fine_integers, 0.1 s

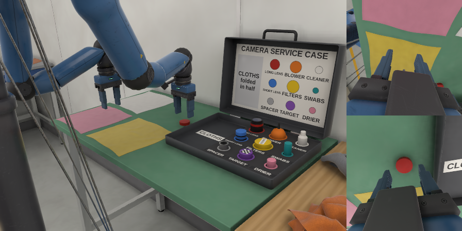R 551 -19 51, 0 1 -100, 1 -100 -1, 62. L 336 180 104, 0 0 -100, 100 0 0, 51. Base. Camera -256 -894 498, 61 71 -36, 74 -67 -6
55132,-1879,5101,-31345,-145,32,6192,33615,18036,10359,22219,22203,-61,5099,0,0,0

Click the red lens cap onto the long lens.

55140,-1867,3570,-31410,-148,-62,5792,33612,18026,10362,22219,22202,-59,5099,2,4,-3
